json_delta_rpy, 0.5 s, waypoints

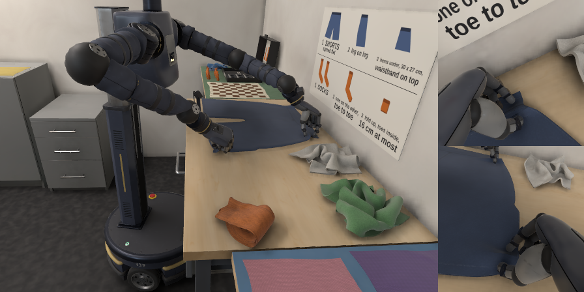R 362 -261 158, -2 47 -88, 100 6 1, 11, tips 16 27 125, 15 63 126, 7 43 74, -10 40 66, -21 39 59. L 705 -72 159, 6 -25 -97, -97 -23 0, 12, tips 15 -29 125, 15 -68 126, 6 -43 74, -10 -40 66, -22 -39 60. Base. Camera 436 -1190 624, -8 89 -45, 99 11 4

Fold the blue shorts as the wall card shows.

{"right": {"position": {"x": 7.9, "y": -0.7, "z": -2.7}, "rotation": {"roll": -0.3, "pitch": 0.2, "yaw": 0.2}, "grip": 0.00, "thumb": {"thumb_x": -1.8, "thumb_y": 8.0, "thumb_z": -0.7}, "index": {"index_x": 0.7, "index_y": -11.5, "index_z": -0.5}, "middle": {"middle_x": 0.0, "middle_y": 0.0, "middle_z": 0.1}, "ring": {"ring_x": -0.1, "ring_y": 0.1, "ring_z": -0.4}, "little": {"little_x": 0.2, "little_y": 0.0, "little_z": 0.0}}, "left": {"position": {"x": -8.0, "y": -2.5, "z": -3.9}, "rotation": {"roll": 0.3, "pitch": 0.2, "yaw": -0.1}, "grip": 0.00, "thumb": {"thumb_x": -0.5, "thumb_y": -8.3, "thumb_z": -0.6}, "index": {"index_x": 0.7, "index_y": 11.1, "index_z": -0.7}, "middle": {"middle_x": -0.1, "middle_y": -0.5, "middle_z": 0.3}, "ring": {"ring_x": -0.1, "ring_y": -0.1, "ring_z": -0.7}, "little": {"little_x": 0.2, "little_y": 0.0, "little_z": 0.0}}, "base": {"forward": 0.0, "left": 0.0, "turn_left": -0.1}}
